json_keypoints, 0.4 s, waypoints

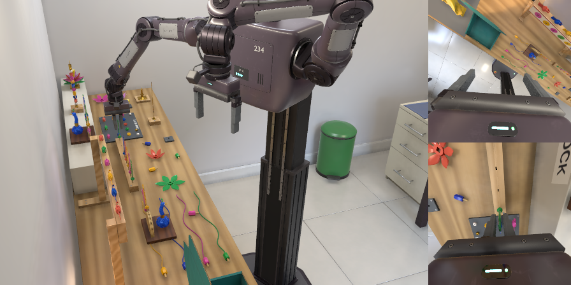R 152 -748 101, 1 0 -100, 88 -48 1, 15. L 452 145 559, 0 0 -100, 0 -100 0, 110. Base. Camera 1202 837 1083, -63 -59 -50, -68 73 0
{"right": {"points": [150.5, -747.2, 221.3, 137.0, -739.5, 101.1, 167.4, -756.1, 101.6]}, "left": {"points": [452.0, 144.9, 679.3, 451.7, 80.1, 559.2, 451.7, 210.1, 559.4]}, "base": [0.0, 0.0, 0.000]}

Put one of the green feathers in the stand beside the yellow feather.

{"right": {"points": [150.7, -747.5, 222.9, 143.6, -743.4, 102.8, 161.2, -753.0, 103.1]}, "left": {"points": [452.2, 145.1, 679.3, 451.8, 80.2, 559.3, 451.7, 210.2, 559.4]}, "base": [0.2, 0.0, 0.000]}
